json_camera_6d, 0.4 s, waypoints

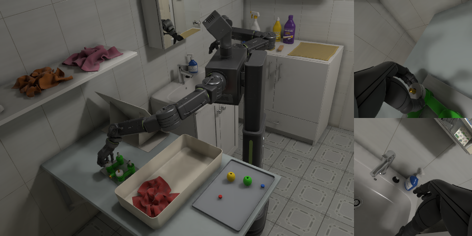R 280 -472 2147, 11 83 55, -67 -35 66, 81, tips 13 -10 103, 18 89 104, 3 90 105, -11 90 102, -24 88 86. L -356 230 1491, 13 82 55, 90 -33 28, 30, tips 14 -17 104, 20 -60 105, 6 -60 105, -8 -34 52, -17 -33 47. Base. Camera 1038, -11 -82 -55
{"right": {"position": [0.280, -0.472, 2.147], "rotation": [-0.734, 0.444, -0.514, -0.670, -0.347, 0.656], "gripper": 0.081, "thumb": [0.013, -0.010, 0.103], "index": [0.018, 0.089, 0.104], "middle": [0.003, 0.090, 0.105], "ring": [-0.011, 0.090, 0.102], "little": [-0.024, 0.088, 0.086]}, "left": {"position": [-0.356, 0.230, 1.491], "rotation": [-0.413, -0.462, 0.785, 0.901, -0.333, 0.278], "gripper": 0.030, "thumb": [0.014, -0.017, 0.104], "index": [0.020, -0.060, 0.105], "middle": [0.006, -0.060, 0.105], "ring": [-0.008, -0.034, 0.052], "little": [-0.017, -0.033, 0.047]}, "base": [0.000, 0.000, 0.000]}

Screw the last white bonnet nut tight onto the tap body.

{"right": {"position": [0.279, -0.472, 2.147], "rotation": [-0.730, 0.446, -0.518, -0.674, -0.344, 0.653], "gripper": 0.081, "thumb": [0.013, -0.010, 0.103], "index": [0.018, 0.089, 0.104], "middle": [0.003, 0.090, 0.105], "ring": [-0.011, 0.090, 0.102], "little": [-0.024, 0.088, 0.086]}, "left": {"position": [-0.356, 0.229, 1.490], "rotation": [0.392, -0.552, 0.736, 0.912, 0.126, -0.391], "gripper": 0.015, "thumb": [0.014, -0.037, 0.099], "index": [0.019, -0.051, 0.103], "middle": [0.005, -0.050, 0.102], "ring": [-0.008, -0.034, 0.050], "little": [-0.017, -0.033, 0.045]}, "base": [0.000, 0.000, -0.001]}
